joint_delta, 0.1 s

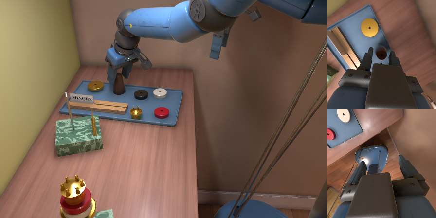R joints 3 -20 127 0 -102 -2, 324 -225 154, 8 0 -100, 0 -100 0, 94. L joints -29 32 43 -2 -52 5, 616 -75 64, 35 -16 -92, -42 -91 0, 47. Torso joints 830. Camera 152 677 561, 30 -75 -58, -93 -38 1

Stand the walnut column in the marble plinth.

L499503487499511501500
